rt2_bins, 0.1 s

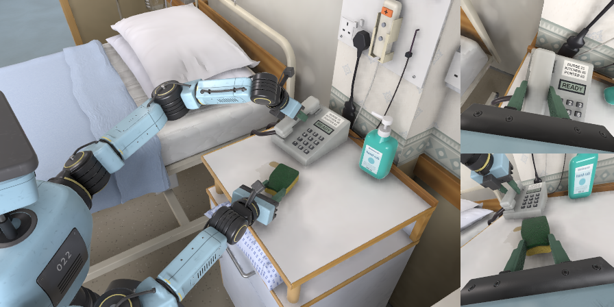R 503 371 27, 31 90 -30, 94 -33 -1, 44. L 518 644 82, 39 54 -74, 82 -57 1, 40. Camera 643 -300 812, -26 68 -69, 95 30 -6

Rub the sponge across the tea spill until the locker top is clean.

0 135 124 128 128 128 128 156 128 128 128 128 128 128 176
